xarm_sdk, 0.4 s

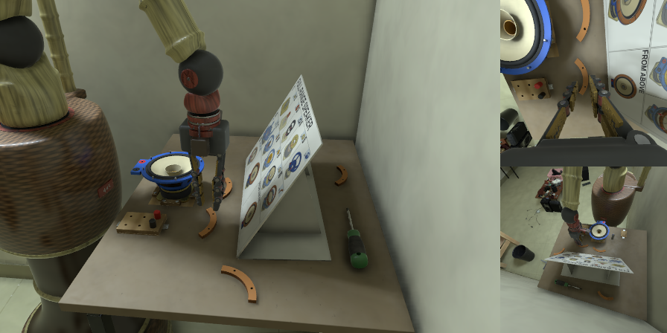R 534 -62 76, -1 0 -100, 99 15 -1, 25. Camera 828 -681 539, -26 83 -49, 95 30 -1
arm.set_servo_cartesian([533.6, -61.6, 76.0, -179.4, -0.4, 98.4])
arm.set_gripper_position(163)

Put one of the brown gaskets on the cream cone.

arm.set_servo_cartesian([539.9, -67.0, 41.9, -179.9, -0.1, 98.7])
